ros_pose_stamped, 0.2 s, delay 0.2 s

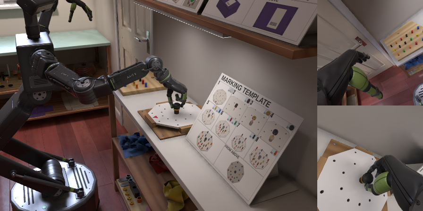R 553 -560 74, -1 0 -100, 95 -32 -1, 15, tips 10 26 125, 18 68 126, 6 45 70, -10 42 62, -22 41 56. L 288 174 343, 0 0 -100, -100 0 0, 96, tips 15 12 123, 21 -106 124, 4 -106 125, -13 -107 122, -28 -104 102. Base. Camera -25 -1737 685, 35 84 -42, 92 -38 0
right_pose: {position: {x: 0.5535, y: -0.5597, z: 0.0743}, orientation: {x: -0.813, y: -0.582, z: 0.005, w: 0.001}}
right_gripper: {position: 0.0154}
right_thumb: {thumb_x: 0.0102, thumb_y: 0.0257, thumb_z: 0.1247}
right_index: {index_x: 0.0177, index_y: 0.0677, index_z: 0.1256}
right_middle: {middle_x: 0.0064, middle_y: 0.0446, middle_z: 0.0701}
right_ring: {ring_x: -0.0099, ring_y: 0.0416, ring_z: 0.0622}
right_little: {little_x: -0.0217, little_y: 0.0410, little_z: 0.0559}
left_pose: {position: {x: 0.2877, y: 0.1742, z: 0.3432}, orientation: {x: -0.707, y: 0.707, z: 0.001, w: 0.000}}
left_gripper: {position: 0.0960}
left_thumb: {thumb_x: 0.0150, thumb_y: 0.0120, thumb_z: 0.1231}
left_index: {index_x: 0.0211, index_y: -0.1056, index_z: 0.1242}
left_middle: {middle_x: 0.0040, middle_y: -0.1062, middle_z: 0.1253}
left_ring: {ring_x: -0.0126, ring_y: -0.1069, ring_z: 0.1215}
left_little: {little_x: -0.0281, little_y: -0.1044, little_z: 0.1022}
base: {forward: 0.0000, left: 0.0000, turn_left: 0.000}

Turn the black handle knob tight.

right_pose: {position: {x: 0.5534, y: -0.5590, z: 0.0747}, orientation: {x: -0.814, y: -0.582, z: 0.005, w: 0.001}}
right_gripper: {position: 0.0219}
right_thumb: {thumb_x: 0.0143, thumb_y: 0.0212, thumb_z: 0.1246}
right_index: {index_x: 0.0152, index_y: 0.0732, index_z: 0.1255}
right_middle: {middle_x: 0.0064, middle_y: 0.0446, middle_z: 0.0702}
right_ring: {ring_x: -0.0100, ring_y: 0.0416, ring_z: 0.0619}
right_little: {little_x: -0.0213, little_y: 0.0411, little_z: 0.0554}
left_pose: {position: {x: 0.2876, y: 0.1743, z: 0.3431}, orientation: {x: -0.707, y: 0.707, z: 0.000, w: -0.001}}
